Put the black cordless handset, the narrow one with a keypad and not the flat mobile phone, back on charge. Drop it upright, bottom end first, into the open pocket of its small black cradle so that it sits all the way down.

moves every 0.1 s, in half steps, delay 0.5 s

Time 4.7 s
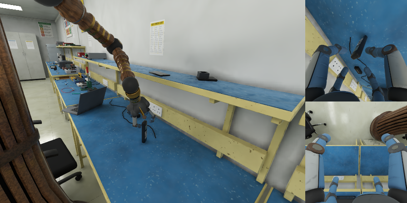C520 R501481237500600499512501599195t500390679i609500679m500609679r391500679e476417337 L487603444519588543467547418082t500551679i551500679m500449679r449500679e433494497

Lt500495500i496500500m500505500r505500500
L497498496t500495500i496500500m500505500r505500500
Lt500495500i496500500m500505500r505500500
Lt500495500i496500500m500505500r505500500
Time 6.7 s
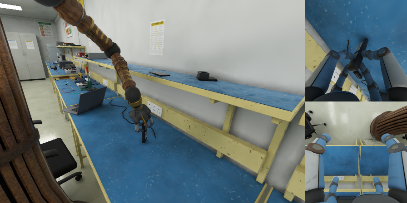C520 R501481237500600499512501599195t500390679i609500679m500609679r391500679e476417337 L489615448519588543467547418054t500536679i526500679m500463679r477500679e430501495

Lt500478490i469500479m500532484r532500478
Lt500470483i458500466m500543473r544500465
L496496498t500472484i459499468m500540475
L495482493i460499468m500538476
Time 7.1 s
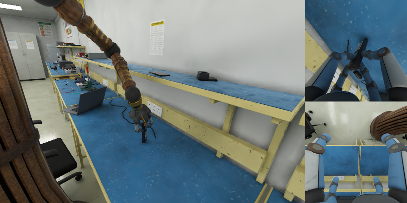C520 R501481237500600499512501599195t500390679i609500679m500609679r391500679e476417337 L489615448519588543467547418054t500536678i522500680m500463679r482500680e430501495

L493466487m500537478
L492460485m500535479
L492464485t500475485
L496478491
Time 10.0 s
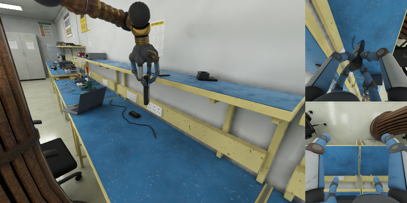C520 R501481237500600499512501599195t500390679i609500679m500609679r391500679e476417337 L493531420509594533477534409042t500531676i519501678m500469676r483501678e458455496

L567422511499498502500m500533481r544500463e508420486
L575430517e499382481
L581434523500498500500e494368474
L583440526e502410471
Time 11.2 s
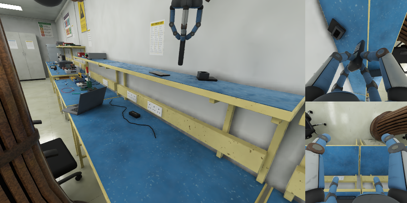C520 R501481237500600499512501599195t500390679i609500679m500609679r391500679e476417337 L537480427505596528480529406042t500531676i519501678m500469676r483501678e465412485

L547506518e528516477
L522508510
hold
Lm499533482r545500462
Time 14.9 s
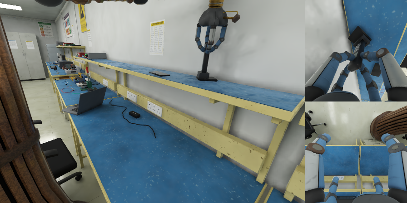C520 R501481237500600499512501599195t500390679i609500679m500609679r391500679e476417337 L571495441507596528480529406042t500531676i519500678m500469676r483500678e477424478

L497508496
L497506496i461500470m499532483r545501461
L496496498
hold
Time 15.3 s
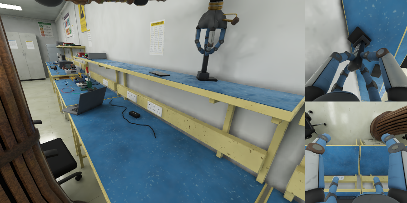C520 R501481237500600499512501599195t500390679i609500679m500609679r391500679e476417337 L570497441507596528480529406042t500531676i519500678m500469676r483500678e477426478

Li460501469
hold
hold
hold
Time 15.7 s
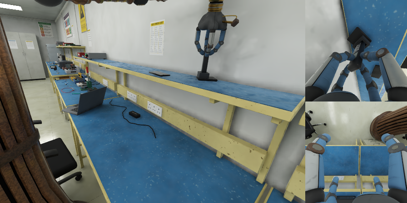C520 R501481237500600499512501599195t500390679i609500679m500609679r391500679e476417337 L570498441507596529480530407042t500531676i519500678m500469676r483500678e478425478

Lt500478488i463501473m499530485r542501466
L496498498t500490495i482500490m499514494r521501487
Lt500501500i499500500m500501500r501500500
Li501500500m500499500r499500500
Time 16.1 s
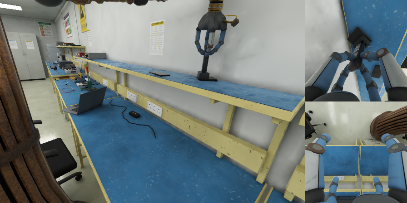C520 R501481237500600499512501599195t500390679i609500679m500609679r391500679e476417337 L571498441507596528480529406042t500531676i519500678m500469676r483500678e477425478

Lt500501500i501500500m500499500r499500500
Lt500501499i501500499m500498499r499500499
Lt500503499i503500499m500497499r497500499
Lt500513501i517500499m500488501r484500499
Lt500514502i523499500m500488502r475500499
Lt500510502i518500501m500492502r479500501
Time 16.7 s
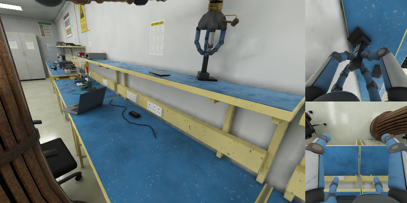C520 R501481237500600499512501599195t500390679i609500679m500609679r391500679e476417337 L570498441507596529480529406046t500533677i522501679m500467677r481500679e477425478

Lt500503501i509500501m500498501r488500501
L496482495t500498501m500502501
L495462493t500497501
L495436488t500496500
L493416483e506460480
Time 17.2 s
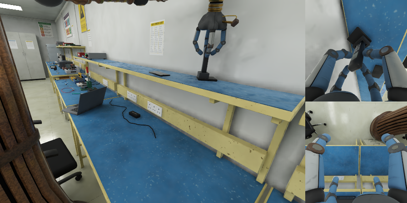C520 R501481237500600499512501599195t500390679i609500679m500609679r391500679e476417337 L570498441507596528480529406066t500544677i534500678m500458677r469500678e477426478

L492406477e506452476
L492402473e508454472
L493420476e510466473
L494442481e510478478
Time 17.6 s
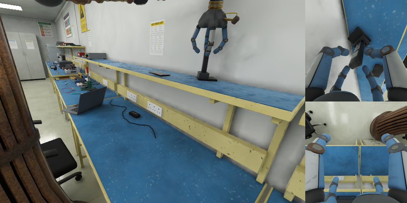C520 R501481237500600499512501599195t500390679i609500679m500609679r391500679e476417337 L570495441507596528480529406069t500545679i543500679m500457679r457500678e477424478

L494470490
L496488495
hold
hold
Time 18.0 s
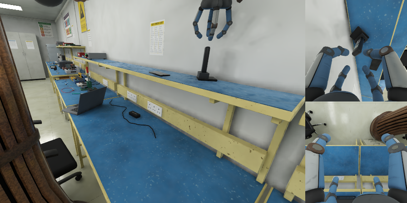C520 R501481237500600499512501599195t500390679i609500679m500609679r391500679e476417337 L569476437507596528480529406066t500543678i543500679m500457679r457500678e477414474

hold
hold
hold
L496496495
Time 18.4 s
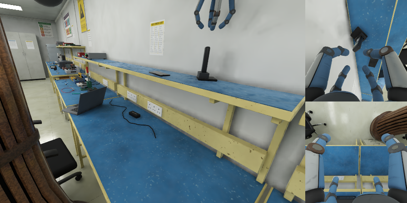C520 R501481237500600499512501599195t500390679i609500679m500609679r391500679e476417338 L569468434507596528480529406066t500543678i543500679m500457679r457500678e477410472

hold
hold
hold
hold
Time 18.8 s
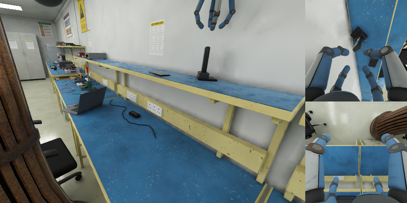C520 R501481237500600499512501599195t500390679i609500679m500609679r391500679e476417337 L569468434507596528480529406066t500543678i543500679m500457679r457500678e477410472

hold
hold
hold
hold
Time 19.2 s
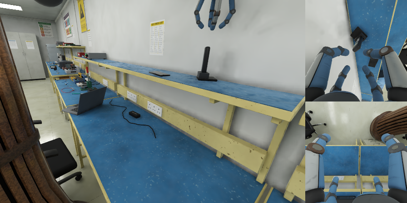C520 R501481237500600499512501599195t500390679i609500679m500609679r391500679e476417337 L569468434507596528480529406066t500543678i543500679m500457679r457500678e477410472

hold
hold
hold
hold
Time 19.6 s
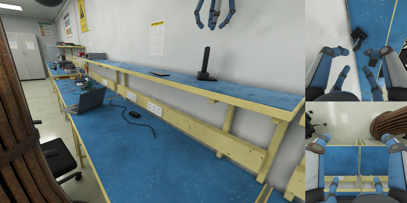C520 R501481237500600499512501599195t500390679i609500679m500609679r391500679e476417337 L569468434507596528480529406066t500543678i543500679m500457679r457500678e477410472

hold
hold
hold
hold
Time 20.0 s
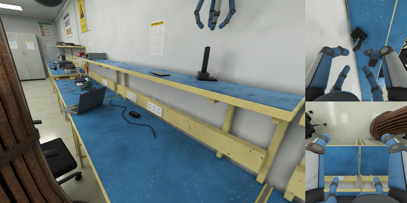C520 R501481237500600499512501599195t500390679i609500679m500609679r391500679e476417337 L569468434507596528480529406066t500543678i543500679m500457679r457500678e477410472

done
